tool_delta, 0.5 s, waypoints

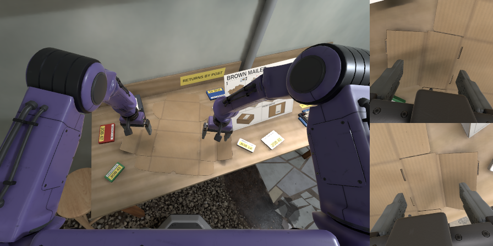R 139 658 385, -5 100 0, 99 5 -9, 94. L -218 658 416, 5 100 1, 99 -5 -9, 94. Base. Head 0 55. Camera 1497, 0 82 57, 100 0 0

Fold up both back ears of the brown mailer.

R574473546500500500500 L572528546500510500500 B500500500
